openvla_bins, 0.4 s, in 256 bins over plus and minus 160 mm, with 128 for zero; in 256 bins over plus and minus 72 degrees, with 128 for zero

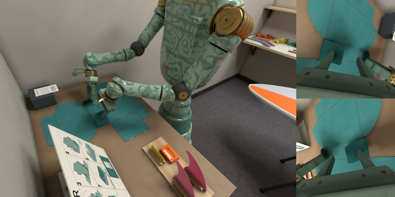R -330 -6 892, -4 99 12, -58 -12 81, 70. L -258 58 817, -58 53 62, -50 -83 23, 70. Base. Camera 1422, 8 -78 -62

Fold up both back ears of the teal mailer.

127 71 141 146 121 137 162 174 114 95 114 136 116 162 128 128 128
